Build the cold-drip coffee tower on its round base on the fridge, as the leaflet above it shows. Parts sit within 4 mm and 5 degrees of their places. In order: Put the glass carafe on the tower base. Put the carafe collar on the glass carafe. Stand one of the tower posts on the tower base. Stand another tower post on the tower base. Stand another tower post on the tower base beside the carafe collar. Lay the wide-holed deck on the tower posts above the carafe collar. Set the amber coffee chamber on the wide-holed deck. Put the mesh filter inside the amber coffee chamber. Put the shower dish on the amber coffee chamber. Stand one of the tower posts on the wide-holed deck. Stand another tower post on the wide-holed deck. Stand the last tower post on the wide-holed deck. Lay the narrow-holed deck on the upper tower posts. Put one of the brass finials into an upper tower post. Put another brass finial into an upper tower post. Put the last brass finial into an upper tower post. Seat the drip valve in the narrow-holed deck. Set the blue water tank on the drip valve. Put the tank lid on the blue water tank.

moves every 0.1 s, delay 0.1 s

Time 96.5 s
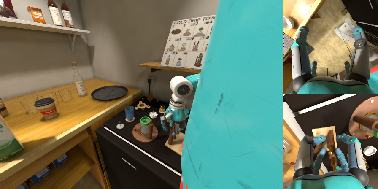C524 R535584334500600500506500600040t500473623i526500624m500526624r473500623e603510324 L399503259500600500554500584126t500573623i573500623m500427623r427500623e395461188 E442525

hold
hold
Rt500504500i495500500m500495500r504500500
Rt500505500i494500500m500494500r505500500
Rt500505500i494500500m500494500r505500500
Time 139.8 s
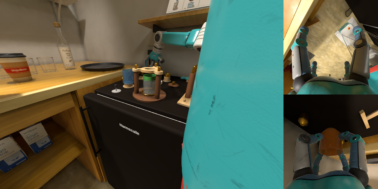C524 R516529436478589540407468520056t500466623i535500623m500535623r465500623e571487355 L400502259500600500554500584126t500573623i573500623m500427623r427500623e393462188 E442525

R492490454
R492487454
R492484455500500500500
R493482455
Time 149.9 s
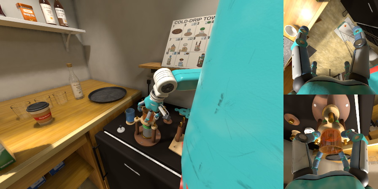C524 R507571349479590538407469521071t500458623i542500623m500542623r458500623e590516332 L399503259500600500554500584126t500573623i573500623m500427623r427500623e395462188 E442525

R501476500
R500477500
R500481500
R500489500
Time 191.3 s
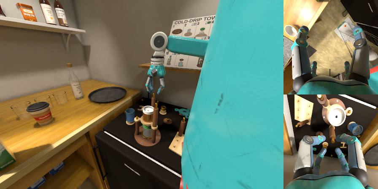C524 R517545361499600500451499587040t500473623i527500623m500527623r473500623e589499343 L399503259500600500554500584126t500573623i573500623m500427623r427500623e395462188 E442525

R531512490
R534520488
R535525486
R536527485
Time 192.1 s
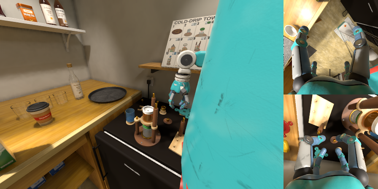C524 R544562352499600500451499587040t500473623i527500623m500527623r473500623e610502321 L399503259500600500554500584126t500573623i573500623m500427623r427500623e395462188 E442525

R518514493
R513510495500500499500
R506504497
hold
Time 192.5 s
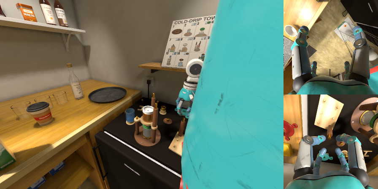C524 R552569348499600500451499587040t500473623i527500623m500527623r473500623e615502313 L399503259500600500554500584126t500573623i573500623m500427623r427500623e395462188 E442525

hold
hold
R500506498
R499513497
R499517498
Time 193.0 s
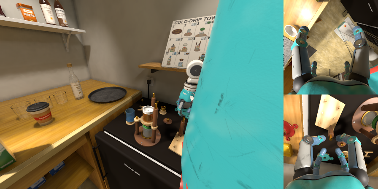C524 R553572348500600500451500587040t500473623i527500623m500527623r473500623e614504313 L399503259500600500554500584126t500573623i573500623m500427623r427500623e395462188 E442525

R500519499
R500519499
R501517499
R501514499
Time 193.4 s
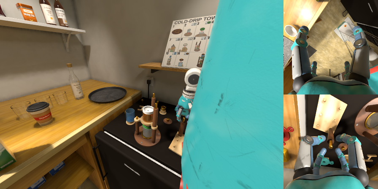C524 R552579347500600500451500587040t500473623i527500623m500527623r473500623e613507312 L399503259500600500554500584126t500573623i573500623m500427623r427500623e395462188 E442525

R500510500
R500505500
hold
hold
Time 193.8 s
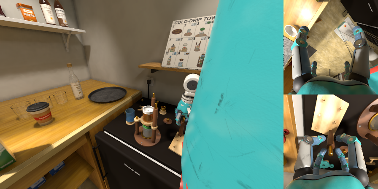C524 R552584347500600500451500587040t500473623i527500623m500527623r473500623e612510312 L399503259500600500554500584126t500573623i573500623m500427623r427500623e395462188 E442525

hold
Rt500505500i495500500m500495500r505500500
hold
Rt500505500i495500500m500495500r505500500
Rt500505500i495500500m500495500r506500500
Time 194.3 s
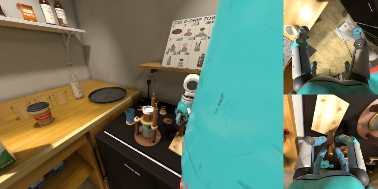C524 R552584347500600500451500587033t500477623i523500623m500523623r477500623e612510312 L399503259500600500554500584126t500573623i573500623m500427623r427500623e395462188 E442525

Rt500505500i495500500m500495500r506500500
Rt500505500i495500500m500495500r506500500
Rt500505500i495500500m500495500r506500500
Rt500505500i495500500m500494500r506500500
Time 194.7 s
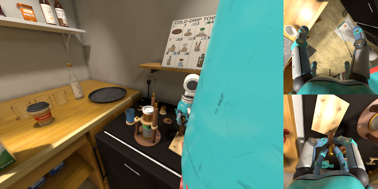C524 R552584347500600500451500587022t500483623i518500623m500518623r483500624e612510312 L399503259500600500554500584126t500573623i573500623m500427623r427500623e395462188 E442525

Rt500505500i495500500m500494500r506500500
Rt500502499i496500498m500496498r504500498
Rt500505497i491500496m500491495r509500495
Rt500507495i489500494m500489493r512500493
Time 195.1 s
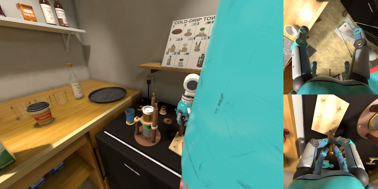C524 R552584347500600500451500587018t500485624i516500624m500516624r485500624e612510312 L399503259500600500554500584126t500573623i573500623m500427623r427500623e395462188 E442525

Rt500507496m500490495r511500494
hold
Ri490500495
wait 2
R500490500
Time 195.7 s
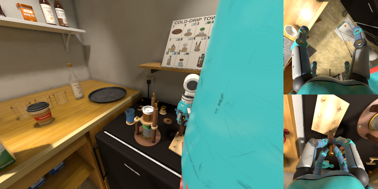C524 R552584347500600500451500587016t500486623i515500623m500515623r486500623e612510312 L399503259500600500554500584126t500573623i573500623m500427623r427500623e395462188 E442525

R499481500
R493473500
R485468500
R476462500
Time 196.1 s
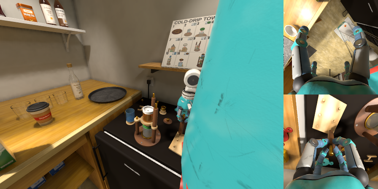C524 R551577347500600500451500587016t500486623i515500623m500515623r486500623e613507313 L399503259500600500554500584126t500573623i573500623m500427623r427500623e395462188 E442525

R471459500
R468459501
R467460501
R466460500
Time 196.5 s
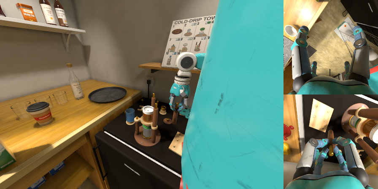C524 R539560347500600500451500587016t500486623i515500623m500515623r486500623e607504323 L399503259500600500554500584126t500573623i573500623m500427623r427500623e395462188 E442525

R465461500e472485536
R464463501e470477537
R462467501e467471536
R458476502e461473534
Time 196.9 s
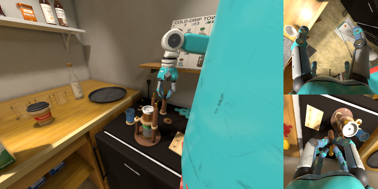C524 R521542348500600500451500587016t500486623i515500623m500515623r486500623e591494343 L399503259500600500554500584126t500573623i573500623m500427623r427500623e395462188 E442525

R456485503e458492527
R456495503
R458503503e458512515
R468511503500500501500e469506510
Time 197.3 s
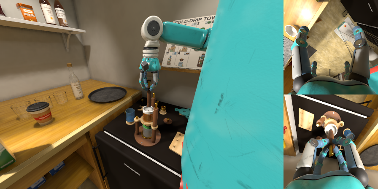C524 R504537349501600500451500587016t500486623i515500623m500515623r486500623e576493351 L399503259500600501554500584126t500573623i573500623m500427623r427500623e395462188 E442525

R478517502
R487518501
R494515501
R498508501
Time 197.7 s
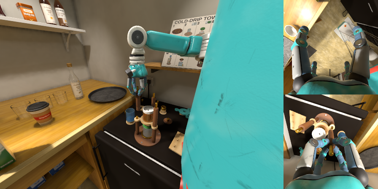C524 R493544350500600500451500587016t500486623i515500623m500515623r486500623e565498354 L399503259500600500554500584126t500573623i573500623m500427623r427500623e395461188 E442525

hold
hold
hold
R501500498
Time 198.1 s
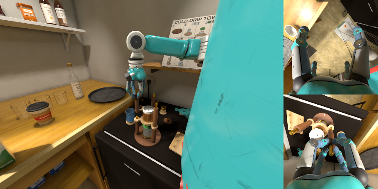C524 R493547350500600500451500587016t500486623i515500623m500515623r486500623e565499353 L399503259500600500554500584126t500573623i573500623m500427623r427500623e395462188 E442525

R500502497
R500504497
R500506498499500501500
R501509499
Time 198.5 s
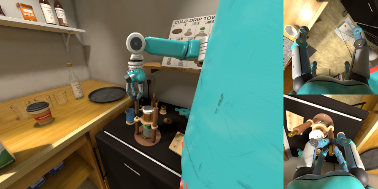C524 R492548350500600500451500587016t500486623i515500623m500515623r486500623e565500353 L399503259500600500554500584126t500573623i573500623m500427623r427500623e395462188 E442525

R501509500
R500507500
R500505499
R501505499
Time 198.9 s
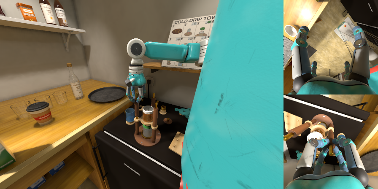C524 R492552350499600499451500587016t500486623i515500623m500515623r486500623e565502352 L399503259500600500554500584126t500573623i573500623m500427623r427500623e395462188 E442525

R501506499
R501506499
R501505499
R500504500
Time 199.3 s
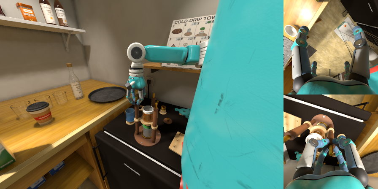C524 R492556349499600499451500587016t500486623i515500623m500515623r486500623e565504352 L399503259500600500554500584126t500573623i573500623m500427623r427500623e395462188 E442525

R500503500
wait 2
Rt500504498i492500496m500493497r508500496
Rt500502499i497500499m500497499r503500499
Rt500499500i501500500m500501500r499500500
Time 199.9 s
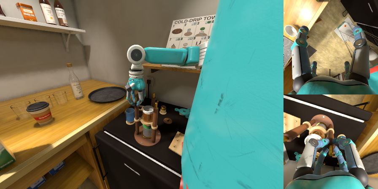C524 R492557350499600499451500587017t500485623i516500623m500516623r485500623e565504352 L399503259500600500554500584126t500573623i573500623m500427623r427500623e395462188 E442525

Rt500498500i502500500m500502500r498500500
R501500499t500497500i503500500m500503500r497500500
Rt500496500i504500500m500504500r496500500
Rt500495500i505500500m500505500r494500500
hold
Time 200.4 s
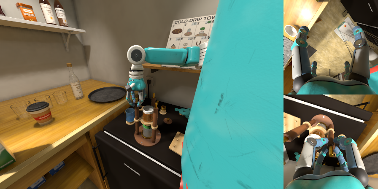C524 R492557349499600499451500587025t500481623i519500623m500519623r482500623e565504351 L399503259500600500554500584126t500573623i573500623m500427623r427500623e395462188 E442525

Rm500502500
Rt500499500
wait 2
R501489500t500491500i508500500m500508500r492500500
R501478500t500483500i516500500m500517500r484500500
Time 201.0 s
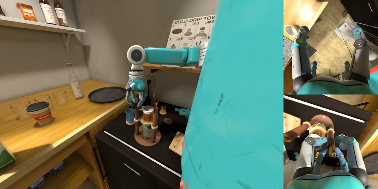C524 R492557349499600499451501587031t500478623i522500623m500522623r477500623e565503352 L399503259500600500554500584126t500573623i573500623m500427623r427500623e395462188 E442525

R501472500t500476500i524500500m500524500r477500500
R502471500t500474500i527500500m500527500r473500500
R510477502t500476500i529500500m500528500r471500500
R520484505500501500500t500474499i529500499m500529499r471500499
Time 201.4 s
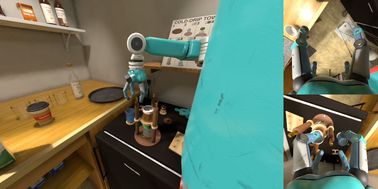C524 R493547350499600499451500587076t500454623i544500624m500544624r457500624e565499353 L399503259500600500554500584126t500573623i573500623m500427623r427500623e395462188 E442525

R532491509500503500500t500482500
R541495513500504500500t500490500i511500499
R547500514500506500500t500495500
R548506514500506500500e542482480
